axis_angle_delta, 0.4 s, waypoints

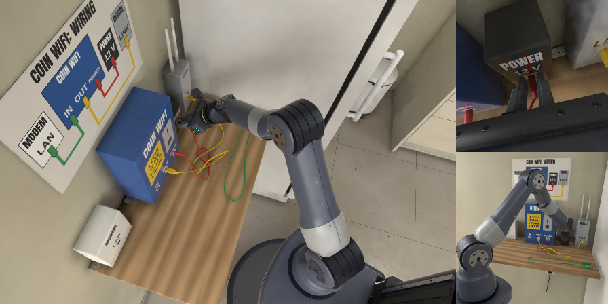R 675 -182 61, 71 19 -67, 26 -97 0, 18. Camera 232 288 988, 23 -43 -87, -84 -53 4

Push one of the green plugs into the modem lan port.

position: -2.5 -1.1 2.5; rotation: -0.14 0.02 -0.99 9.1
